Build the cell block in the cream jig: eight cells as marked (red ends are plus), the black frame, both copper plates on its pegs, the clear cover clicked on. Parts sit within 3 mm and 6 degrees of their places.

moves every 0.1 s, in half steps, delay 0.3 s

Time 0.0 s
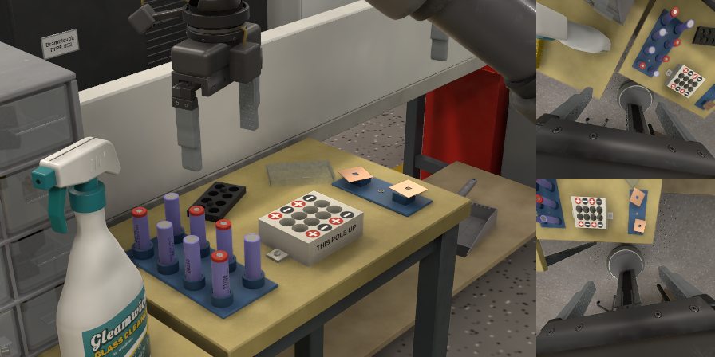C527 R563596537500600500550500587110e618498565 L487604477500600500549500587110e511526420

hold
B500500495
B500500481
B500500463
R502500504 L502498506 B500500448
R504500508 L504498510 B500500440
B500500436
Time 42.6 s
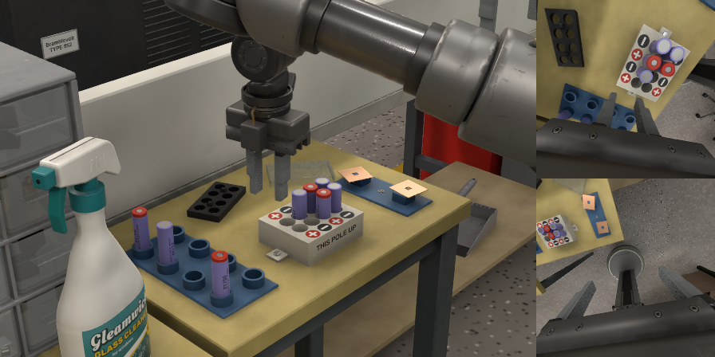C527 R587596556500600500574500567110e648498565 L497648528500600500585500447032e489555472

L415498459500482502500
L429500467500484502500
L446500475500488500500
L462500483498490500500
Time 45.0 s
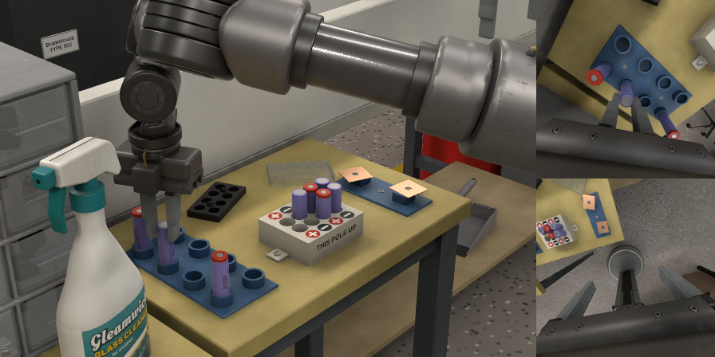C527 R587596556500600500574500567110e648498565 L463655512500600500595500468021e483562459

L502470502
L506444502e510462498
L514424506500498500500e514450498
L532422510500494500500e514452498
L554434517500492500500
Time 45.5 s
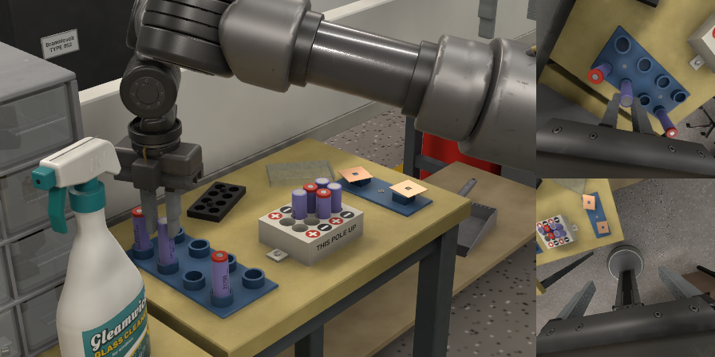C527 R587596556500600500574500567110e648498565 L463652513500600500595500468021e483561459

L576460525498488498500
L592482531498484498500
L603496536500484500500e510488526
L607498536500482500500e517478534
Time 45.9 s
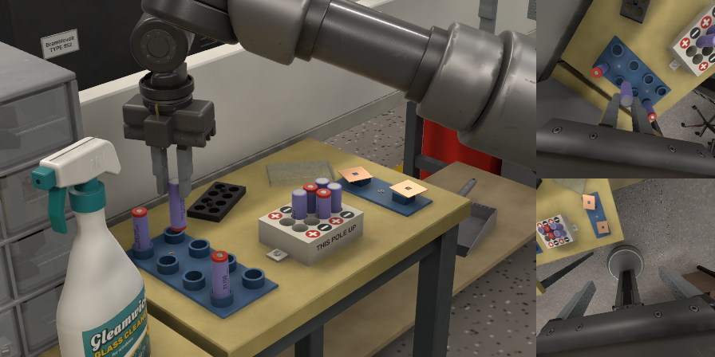C527 R587596556500600500574500567110e648498565 L469637515499600500596501472021e486551457

L609498534500482498500e521476542
L605498534500482498500e519484544
L592500531500482498500e517492544
L574502525500484498500
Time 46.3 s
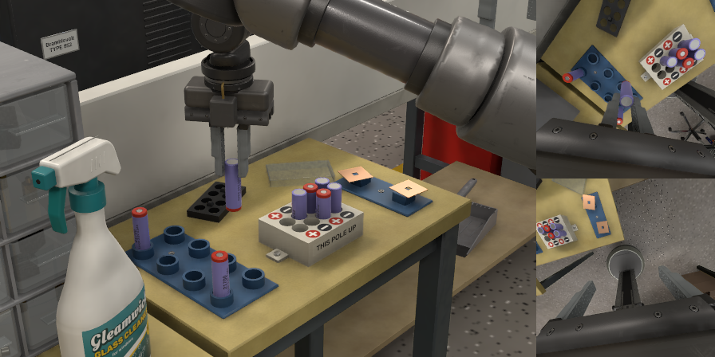C527 R587596556500600500574500567110e648498565 L490635521499600500599501483021e489548463

L554502519500488498500
L540500513500492500500
L524502508
L510508504502498500500
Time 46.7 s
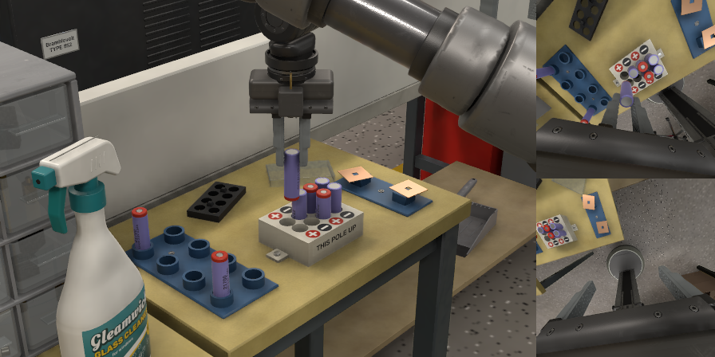C527 R587596556500600500574500567110e648498565 L509635527500600500600500496021e493545472

L504520500
L500530498
L498534500
L500530500
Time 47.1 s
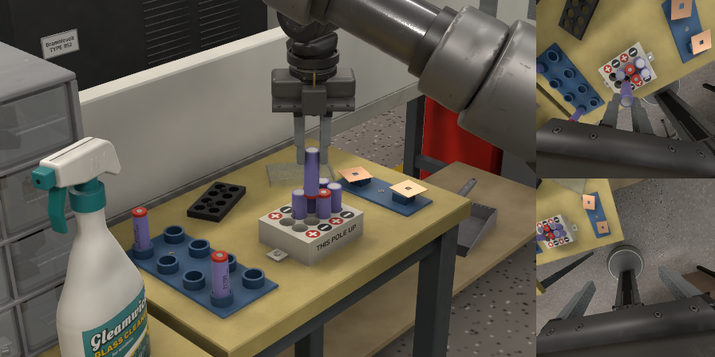C527 R587596556500600500574500567110e648498565 L515635530500600500600500500021e494546476

L500522500
L502512500
hold
L500500500
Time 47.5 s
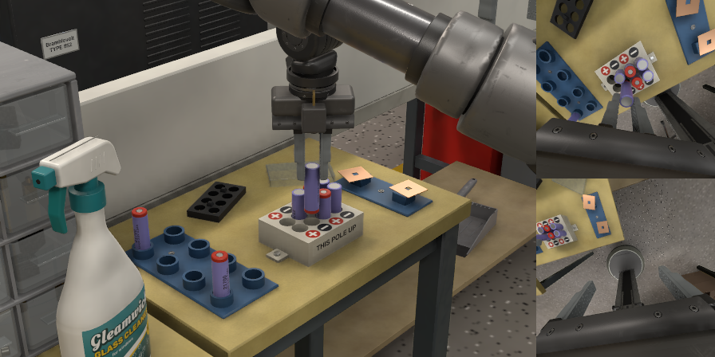C527 R587596556500600500574500567110e648498565 L515642529500600500600500500021e493550477

hold
hold
hold
L500504498
L500510498498500500500
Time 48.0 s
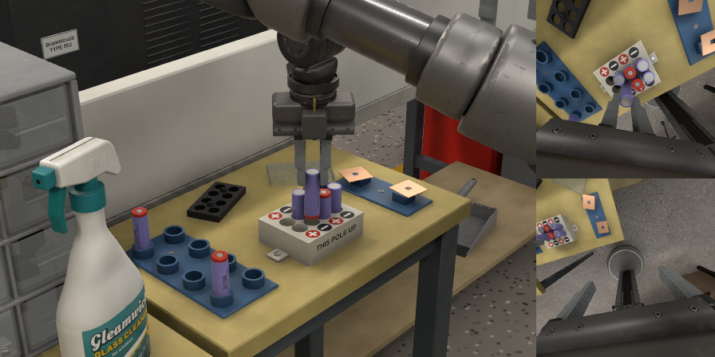C527 R587596556500600500574500567110e648498565 L515644530500600500600500500021e492551477

L500520500
L500526500e500512508
L500532500e498518508
L500534500e496520506
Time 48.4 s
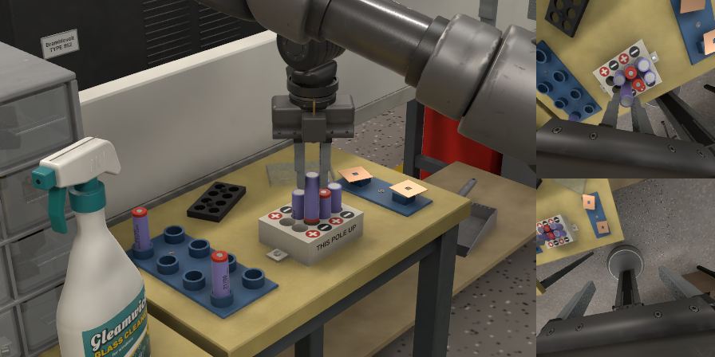C527 R587596556500600500574500567110e648498565 L515645529500600499600500500021e492552478

L500530500
L500522500
L500512500
L500504500
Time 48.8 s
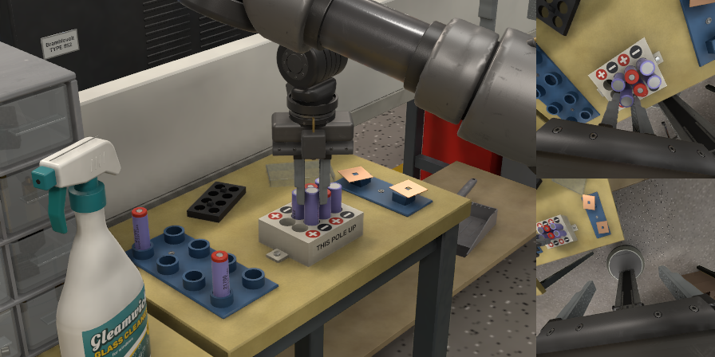C527 R587596556500600500574500567110e648498565 L515652529500600499600500500021e492556479

hold
hold
L500502500500500500511
hold
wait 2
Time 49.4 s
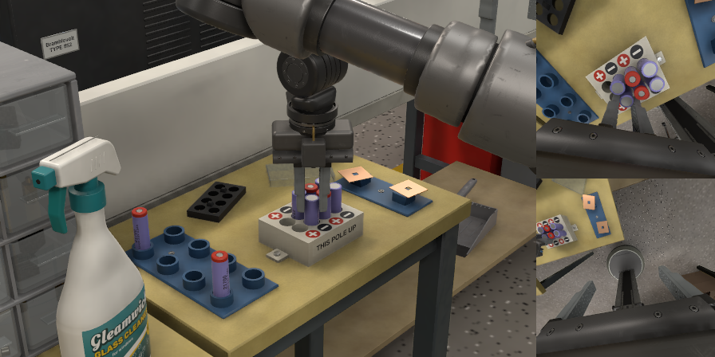C527 R587596556500600500574500567110e649499565 L515654529500600499600500500021e491558480

L500496500
L502492500
L502484500
L500476500
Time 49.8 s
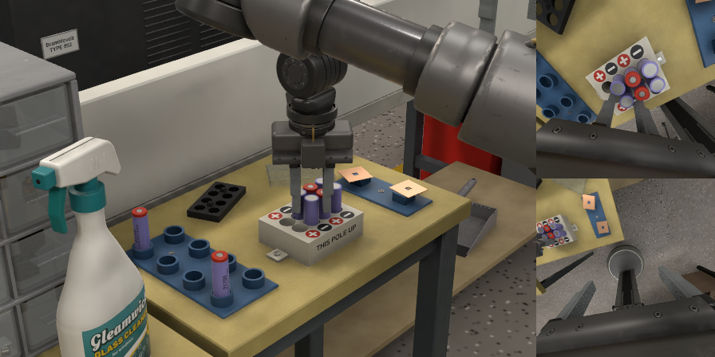C527 R587596556500600500574500567110e648499565 L515655529500600499600500500032e491558480

L498474498
L498478496
L490486488500502500500
L478492474500506500500
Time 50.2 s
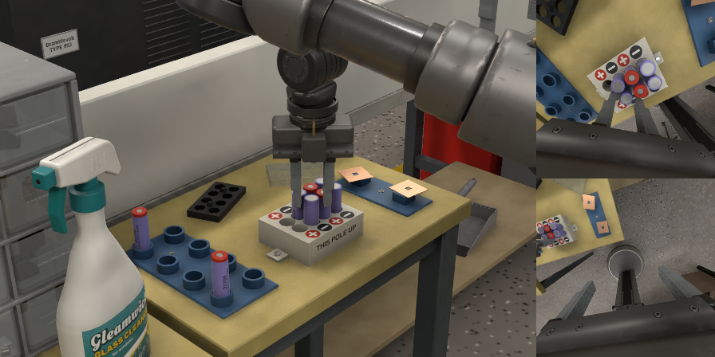C527 R587596556500600500574500567110e648499565 L515652529500600500600500500032e492556479

L463498457500510500500
L449500437500514500500e477496430
L437500423500516500500e475496414
L431500417500518500500e477500404
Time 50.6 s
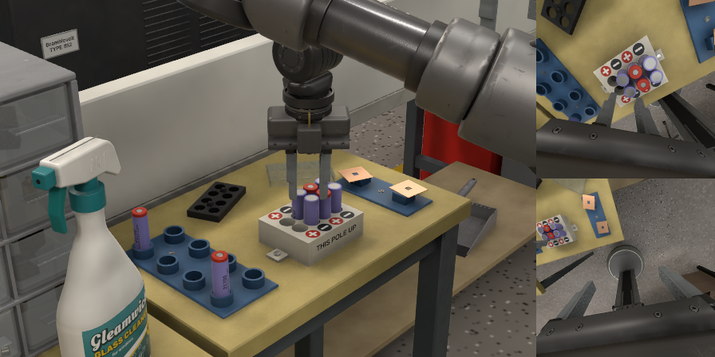C527 R587596556500600500574500567110e648499565 L513648527500600500600500498032e491554475

L429500415500520500500e480506402
L431500417500522500500e487506406
L439500427500520500500
L449500439500516500500
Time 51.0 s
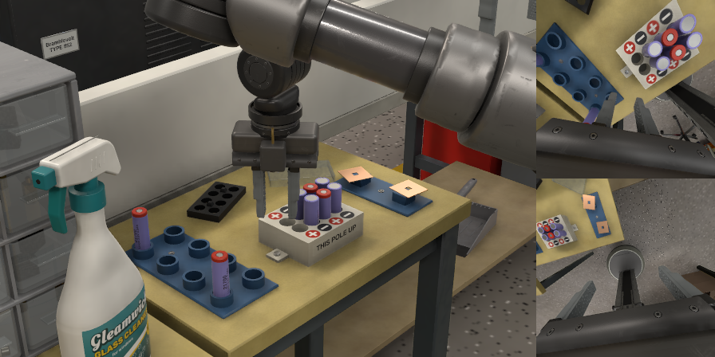C527 R587596556500600500574500567110e648498565 L500648512500600500599500487032e485554459

L461498455498512500500
L472500468498510502500
L484500482500506502500
hold
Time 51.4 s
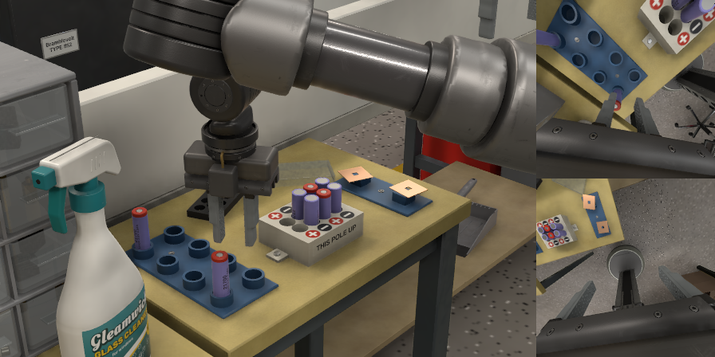C527 R587596556500600500574500567110e648498565 L487648497501600500596499473032e483556441

hold
hold
L500506502
L500514502
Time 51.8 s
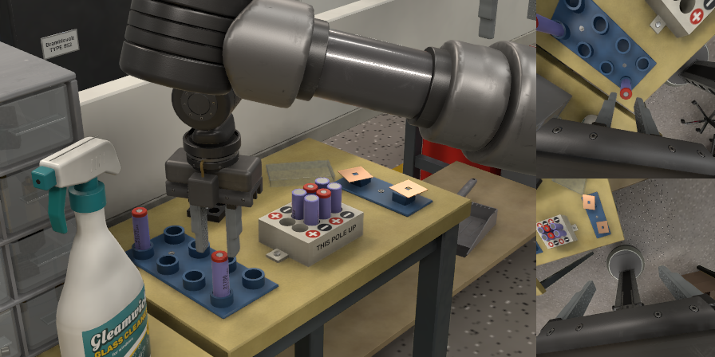C527 R587596556500600500574500567110e648498565 L483648492500600500595500469032e483557436

L500522502
L500528500500502500500
L500524500
L500516500500500500500
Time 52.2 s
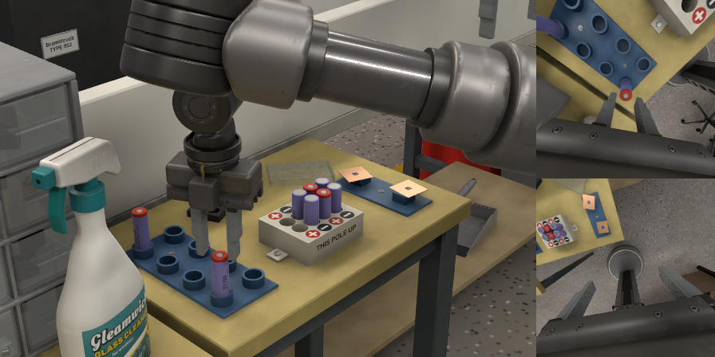C527 R587596556500600500574500567110e648498565 L483650493500600500595500469032e483557436

hold
hold
hold
L500500500500500500485
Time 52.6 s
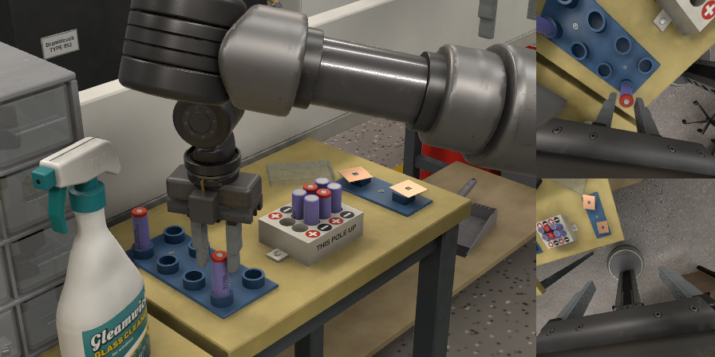C527 R587596556500600500574500567110e648498565 L483655493500600500595500468032e482560437

hold
hold
hold
hold
hold
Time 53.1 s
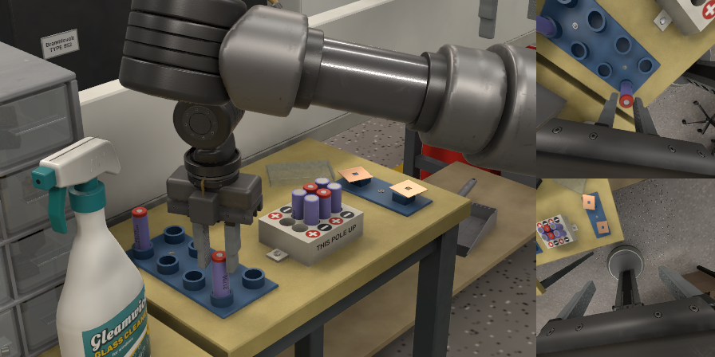C527 R587596556500600500574500567110e648498565 L483655493500600500595500468022e482560437

L502494500500500500495
L502484500
L502470500
L502456502e510468498
L508452514500502500500e510466508
L518462530500506500500
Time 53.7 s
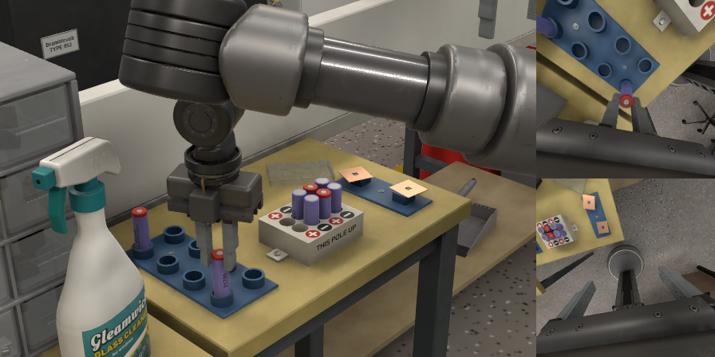C527 R587596556500600500574500567110e648498565 L483653493500600500595500468021e482560437

L531478550500512500500
L541492571500516500500
L547498585500518500500
L555500595500522500500e518486604
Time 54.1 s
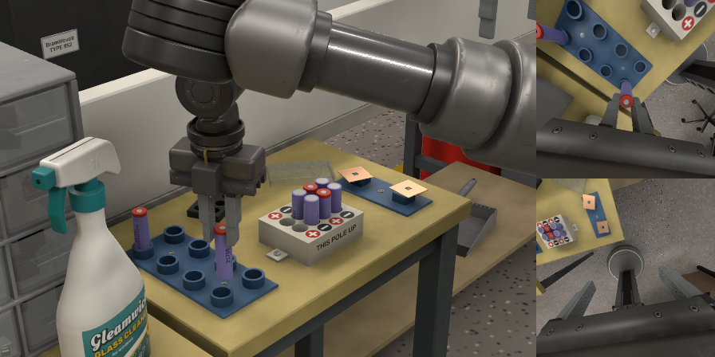C527 R587596556500600500574500567110e648498565 L485645495500600500594500466021e484554439

L555500591500522500500
L551500581500522500500
L541500567502520498500
L531498554502516500500
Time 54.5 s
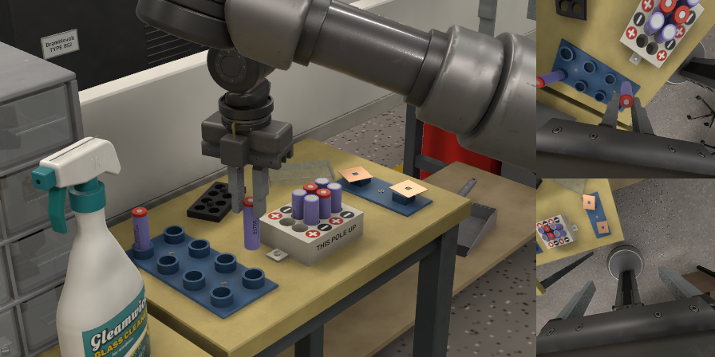C527 R587596556500600500574500567110e648498565 L494644512500600500589500454021e486551456

L521500536500510500500
L512500520500506500500
L506500510
hold
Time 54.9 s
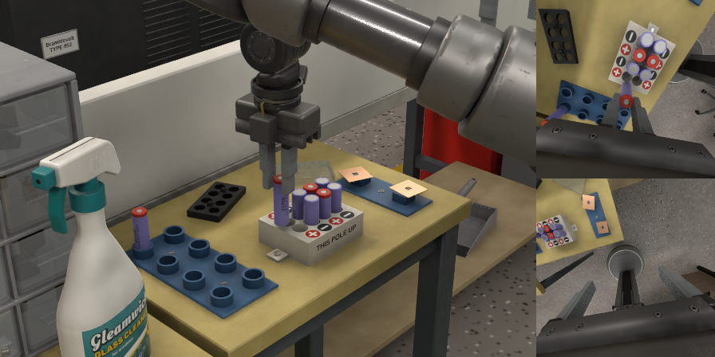C527 R587596556500600500574500567110e648498565 L504644527500600500582500442021e490551472

L500498500
hold
hold
L500504500
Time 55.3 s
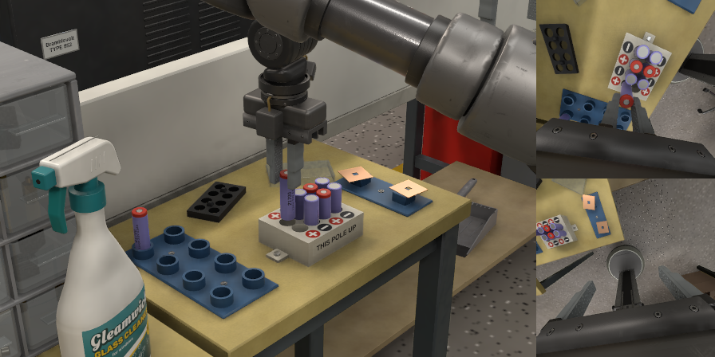C527 R587596556500600500574500567110e648498565 L505644530500600500580500440021e492551475

L500510500
L500520498
L500526498
L500532500e498514508
L500534500
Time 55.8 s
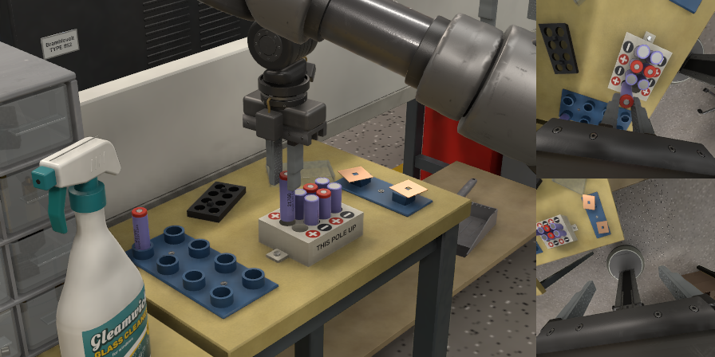C527 R587596556500600500574500567110e648498565 L505645530500600500580500440021e491552475

L500528500
L500518500
L500510500
hold
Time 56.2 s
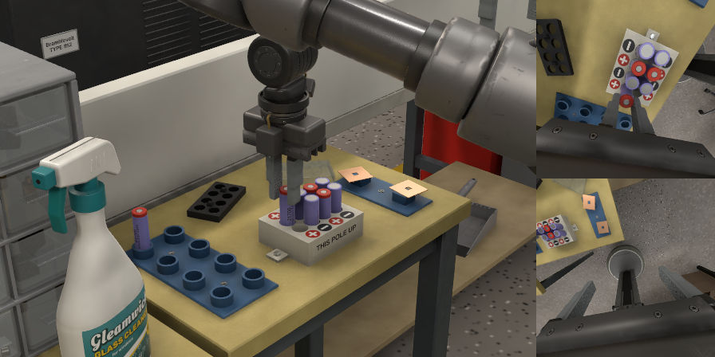C527 R587596556500600500574500567110e648498565 L505651530500600500580500440021e491555477

hold
hold
L502500500500500500511
hold
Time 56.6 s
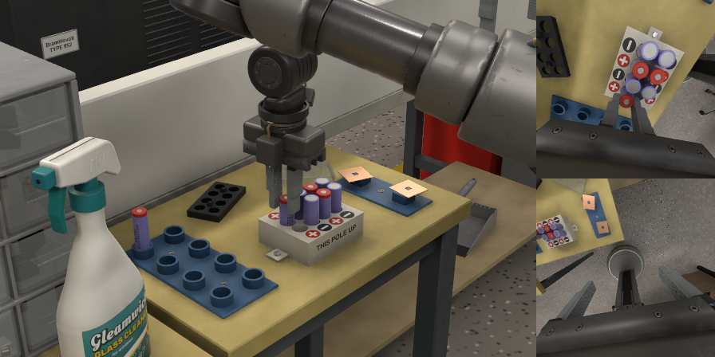C527 R587596556500600500574500567110e648498565 L505654530500600500580500440021e490557477

hold
hold
L500498500
L500494500
L500486500
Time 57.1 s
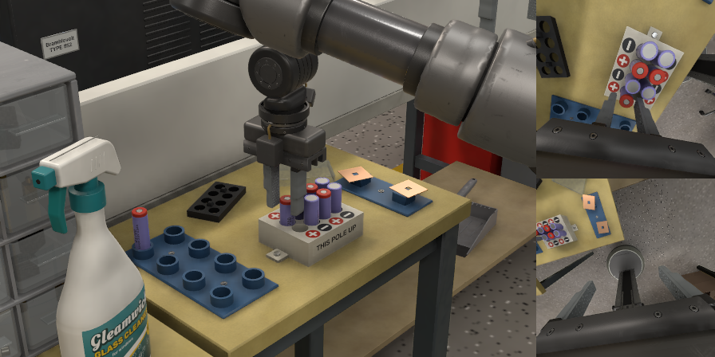C527 R587596556500600500574500567110e648498565 L505654530500600500580500440032e490557477

L500478500
L500476500
L496478498
L484484496500498500500
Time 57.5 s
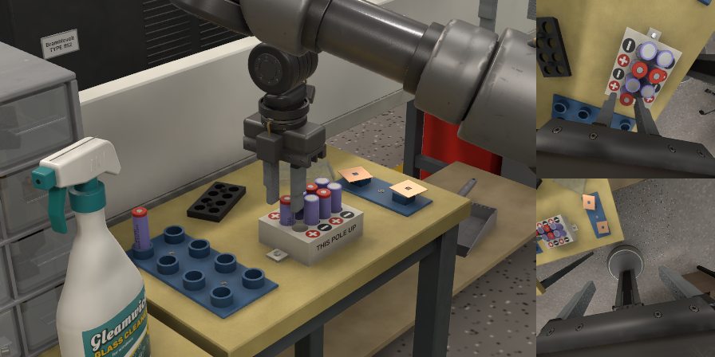C527 R587596556500600500574500567110e648498565 L505652530500600500580500440032e491556477

L466492495500494500500
L444498491500492500500
L420500489500488500500
L404500487500484500500e492504480
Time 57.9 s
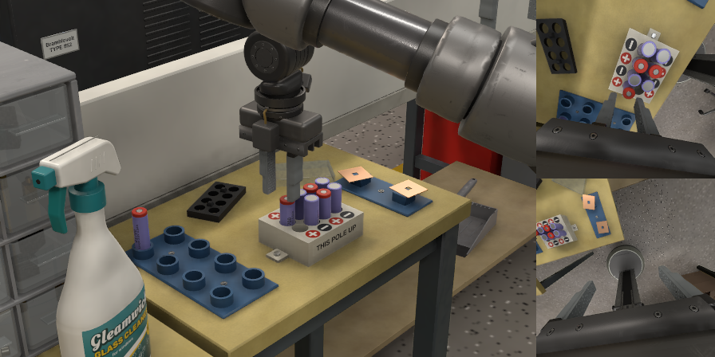C527 R587596556500600500574500567110e648498565 L503648529500600500581500441032e491554475

L394500484500482500500e494504484
L390498484500482502500
L390498484500480502500
L396500486500480502500
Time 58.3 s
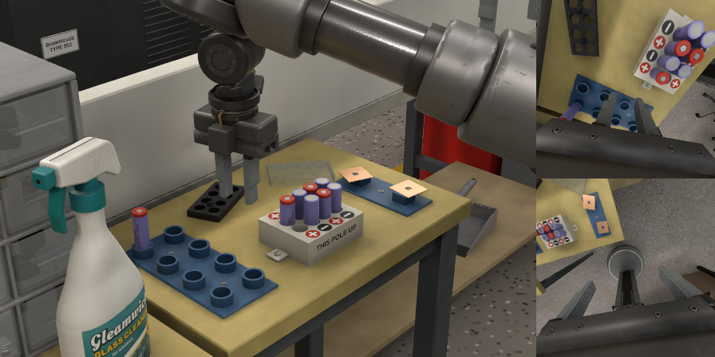C527 R587596556500600500574500567110e648498565 L486648527501600500586499449032e489555471

L410502487500482502500e496526514
L430500491500486502500e498524518
L448500493500490500500
L466498497500492502500
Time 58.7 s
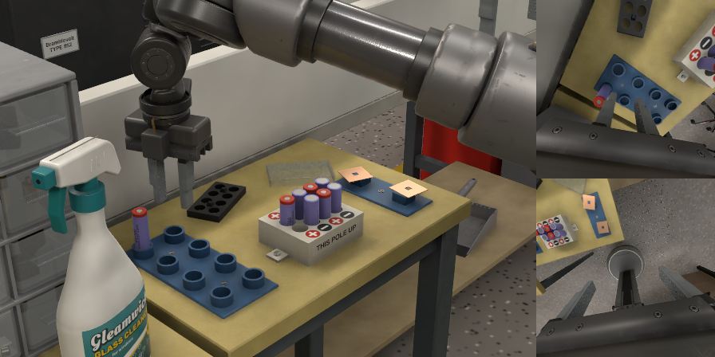C527 R587596556500600500574500567110e649499565 L463648524500600500592500461032e488557471

L482500496
L492500498
L498500500500500500500
hold
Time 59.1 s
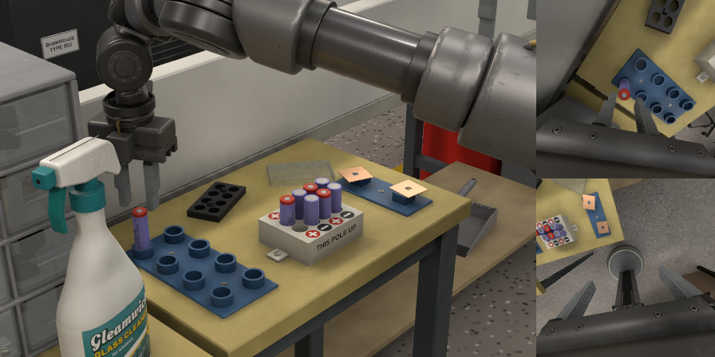C527 R587596556500600500574500567110e648498565 L453648523500600500595500468032e488561474

hold
hold
L502506500
L502514498
L502524498
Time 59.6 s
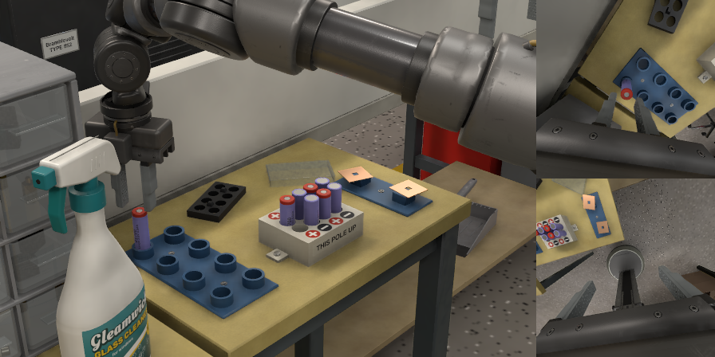C527 R587596556500600500574500567110e648498565 L453648523500600500595500468032e488562474

L500528500
L500524500
L500516500
hold
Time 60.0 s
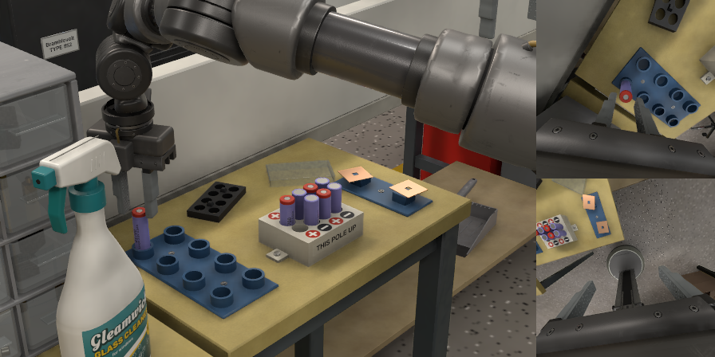C527 R587596556500600500574500567110e648498565 L453652523500600500595500468032e487563474

hold
L500500500500500500485
L500500500
hold
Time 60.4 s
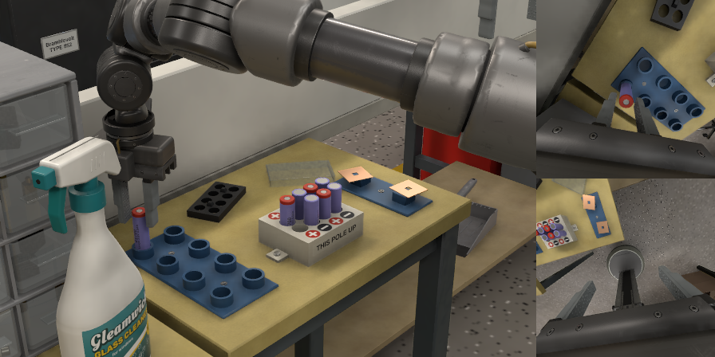C527 R587596556500600500574500567110e648498565 L453655523500600500595500468032e487566474

hold
hold
hold
L500498498500500500495
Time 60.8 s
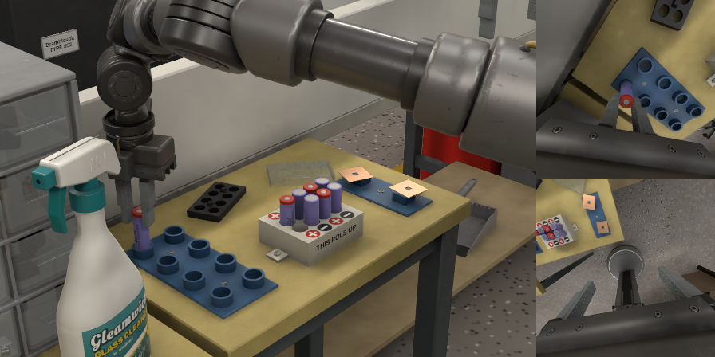C527 R587596556500600500574500567110e648498565 L453655523500600500595500468021e487566475

L500486500
L502470500
L508444502
L516424500500498500500
L534420501500494500500
L556434501500492500500
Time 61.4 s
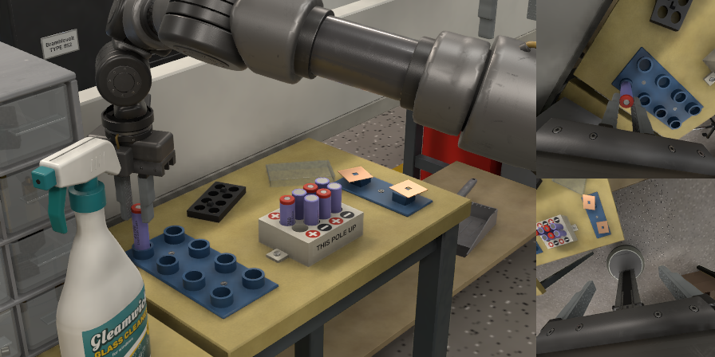C527 R587596556500600500574500567110e648498565 L453652523500600500595500468021e487564474

L580460503500488500500
L598480504500486500500e502468472
L608494506500484498500e506468482
L616498506500482498500e506478490
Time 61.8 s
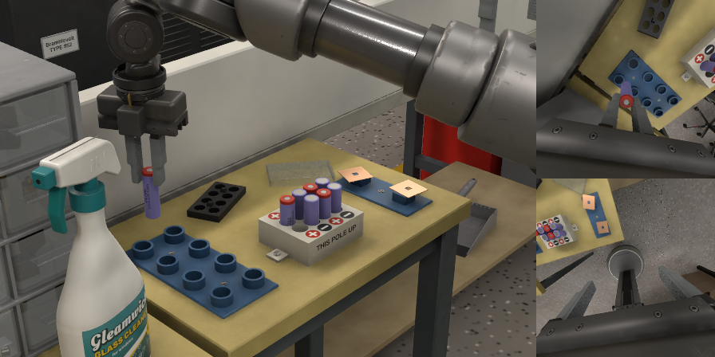C527 R587596556500600500574500567110e648498565 L460637523500600500596500471021e488555470

L616500506500482498500e504492498
L612500506500482498500e508486508
L602502504500484498500e514478516
L590502505500484498500e514480520
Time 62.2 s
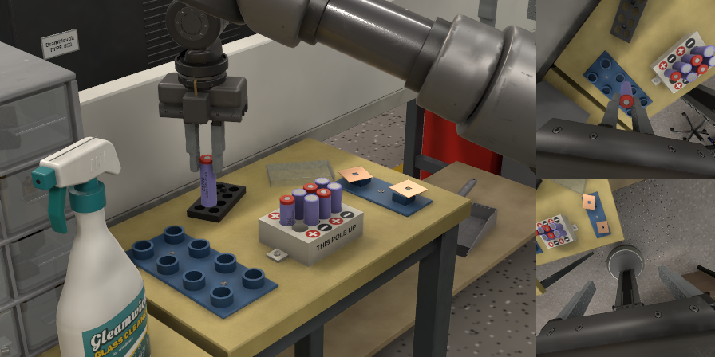C527 R587596556500600500574500567110e648498565 L481635524499600500598501483021e489549465

L570500505500486498500
L554500503500490498500
L534504501500494498500
L518506502
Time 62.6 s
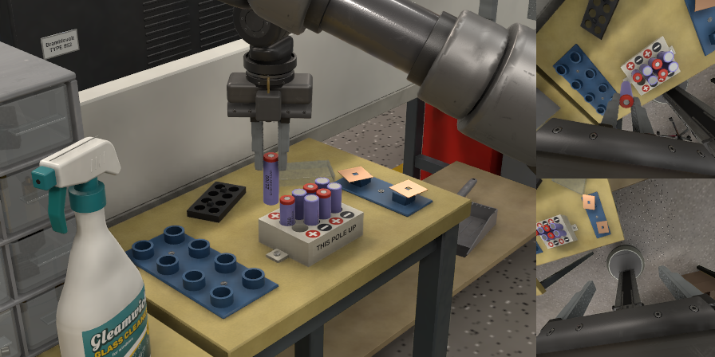C527 R587596556500600500574500567110e648498565 L502635524499600500600501495021e491545467

L506516500
L502526500
L500532500
L500532500
